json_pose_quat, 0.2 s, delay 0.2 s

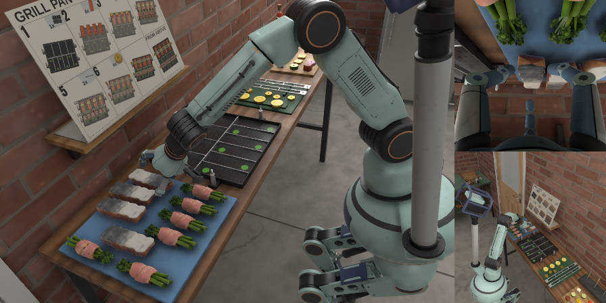R 563 174 58, 54 -15 -83, 62 74 27, 78, tips 0 -37 147, 36 20 146, -55 32 146. Base. Camera 132 789 692, 27 -74 -62, -96 -26 -10
{"arm": {"position": [0.563, 0.174, 0.058], "rotation": [0.291, 0.361, 0.885, 0.034], "gripper": 0.078, "thumb": [0.000, -0.037, 0.147], "index": [0.036, 0.020, 0.146], "middle": [-0.055, 0.032, 0.146]}, "base": [0.000, 0.000, 0.000]}

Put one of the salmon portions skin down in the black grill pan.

{"arm": {"position": [0.568, 0.173, 0.040], "rotation": [0.292, 0.362, 0.885, 0.035], "gripper": 0.079, "thumb": [0.000, -0.038, 0.147]}}
